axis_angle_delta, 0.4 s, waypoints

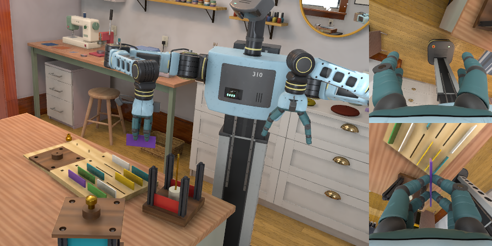R 413 -284 196, 0 -1 -100, -97 -24 1, 0, tips 19 -6 130, 19 8 131, -19 7 130, -19 -7 130. L 370 169 278, 0 0 -100, 0 -100 0, 112, tips 19 66 131, 19 -66 131, -19 -66 131, -19 66 131. Base. Camera 1513 147 712, -90 -24 -36, -28 96 8

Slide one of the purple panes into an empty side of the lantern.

right position: 4.4 11.0 5.3; rotation: 0.03 0.00 1.00 26.9; thumb: 0.0 2.0 -1.1; index: 0.0 -3.1 -2.1; middle: 0.0 -2.8 -1.8; ring: 0.0 2.7 -1.8
left position: 0.0 0.0 0.0; rotation: -0.87 -0.49 -0.05 0.1
base: 0.0 0.0 0.0
